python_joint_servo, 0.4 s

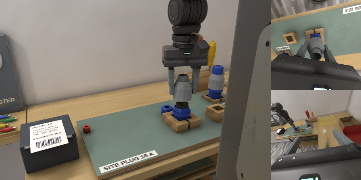R joints 99 129 -79 130 -37 31 -93, 320 -503 382, 82 47 -34, 49 -87 -1, 110. L joints 97 7 -111 75 -73 12 159, 585 95 126, 0 0 -100, 0 100 0, 51. Torso joints 747. Camera 21 225 355, 93 0 -37, -1 -100 -3
right.servo_j([1.734, 2.257, -1.378, 2.276, -0.640, 0.539, -1.620])
right.gripper.move(0.110)
left.servo_j([1.702, 0.126, -1.931, 1.316, -1.268, 0.208, 2.768])
left.gripper.move(0.051)
torso.move(0.747)

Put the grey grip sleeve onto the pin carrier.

left.servo_j([1.661, 0.125, -1.925, 1.298, -1.262, 0.175, 2.839])
left.gripper.move(0.046)
